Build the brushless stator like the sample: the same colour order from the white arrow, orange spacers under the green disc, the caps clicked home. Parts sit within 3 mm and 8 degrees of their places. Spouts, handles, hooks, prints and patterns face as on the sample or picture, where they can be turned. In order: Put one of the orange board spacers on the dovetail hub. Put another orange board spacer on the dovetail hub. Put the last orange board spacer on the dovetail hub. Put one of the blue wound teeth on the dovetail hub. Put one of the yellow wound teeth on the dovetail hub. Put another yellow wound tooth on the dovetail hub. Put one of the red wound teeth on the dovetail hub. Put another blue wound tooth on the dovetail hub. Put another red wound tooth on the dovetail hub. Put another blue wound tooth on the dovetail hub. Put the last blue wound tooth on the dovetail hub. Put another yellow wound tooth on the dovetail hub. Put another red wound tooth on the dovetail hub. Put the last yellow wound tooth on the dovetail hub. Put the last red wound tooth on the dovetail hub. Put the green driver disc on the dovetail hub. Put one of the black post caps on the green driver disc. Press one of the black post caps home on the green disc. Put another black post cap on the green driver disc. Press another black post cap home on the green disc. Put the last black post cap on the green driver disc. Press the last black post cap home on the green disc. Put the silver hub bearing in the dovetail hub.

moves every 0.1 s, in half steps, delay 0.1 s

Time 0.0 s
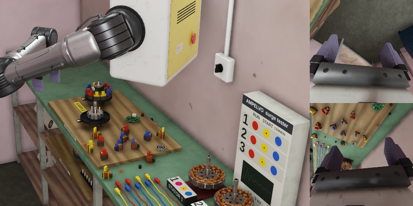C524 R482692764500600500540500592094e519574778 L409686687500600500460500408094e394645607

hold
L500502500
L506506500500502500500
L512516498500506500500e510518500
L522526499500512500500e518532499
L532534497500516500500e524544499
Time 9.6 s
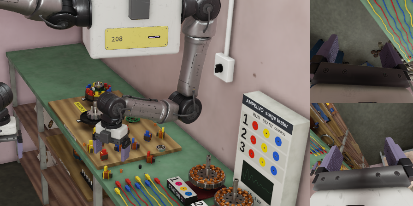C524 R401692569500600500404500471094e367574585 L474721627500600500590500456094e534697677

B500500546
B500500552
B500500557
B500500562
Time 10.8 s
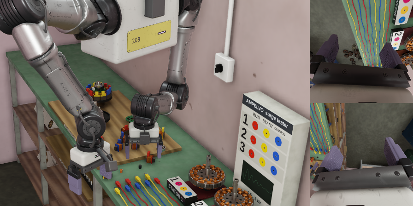C524 R473692539500600500437500422094e439574533 L502721628500600500599500514094e524697705

B500500585
B500500586
B500500584
B500500583
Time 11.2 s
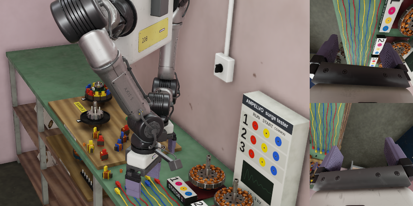C524 R508692541500600500459500409094e476574526 L513721634500600500592500539094e514697713

B500500581
B500500579
B500500576
B500500573
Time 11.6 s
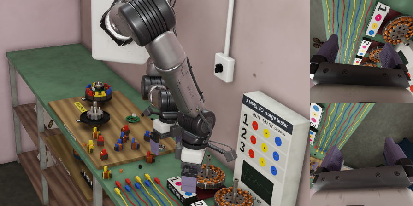C524 R539692550500600500482500402094e511574528 L522721642500600500580500560094e504697719

B500500569
B500500565
B500500560
B500500555
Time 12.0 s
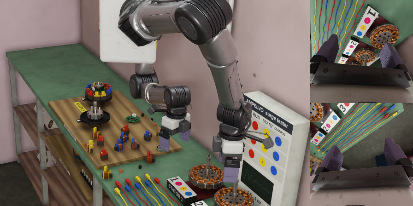C524 R563692564500600500503500400094e539574536 L527721650500600500566500575094e495697722

B500500549
B500500543
B500500537
B500500532
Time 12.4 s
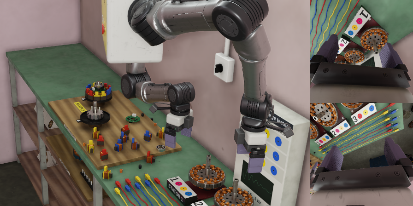C524 R578692576500600500517500401094e557574545 L530721656500600500555500584094e488697723

B500500525
B500500518
B500500511
hold
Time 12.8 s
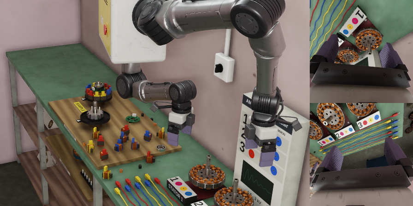C524 R585692583500600500524500403094e565574549 L531721659500600500549500587094e485697723

hold
hold
L490500504500502500500
L474502511500506500500
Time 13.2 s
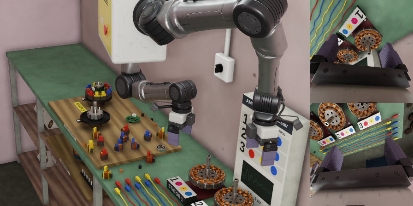C524 R585692583500600500524500403094e565574549 L531721659500600500549500587094e485697723

L449510520500510500500
L431520527500514500460
L419534533500516500460
L413546535500516500460
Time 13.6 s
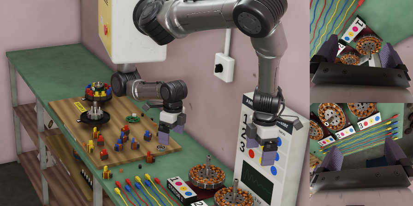C524 R585692583500600500524500403094e565574549 L520724664500600500556500583094e475697733

L411552537500518500500
L411554535500518500460
L411554535500518502460
L411554535500518502460
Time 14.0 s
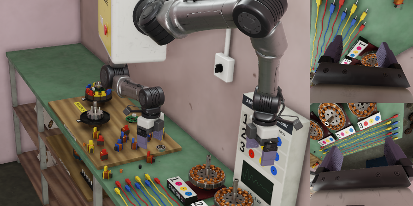C524 R585692583500600500524500403094e565574549 L500735672500600500566500575068e464695747

L415554535500516500460
L423554531500514500500e472484547
L443554522500512500500
L467552515500508500500
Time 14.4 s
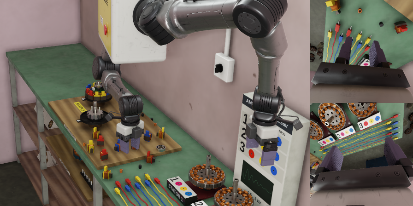C524 R585692583500600500524500403094e565574549 L483747679500600500575500567032e457691756

L486552505
L494554502
L500552500
L502548500
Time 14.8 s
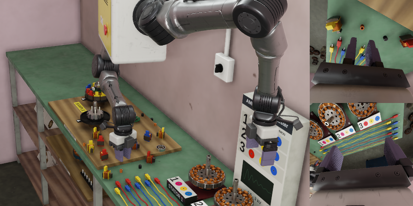C524 R585692583500600500524500403094e565574549 L480759680500600500576500565024e457692755

L502538500
L500526500
L500512500
L500504500
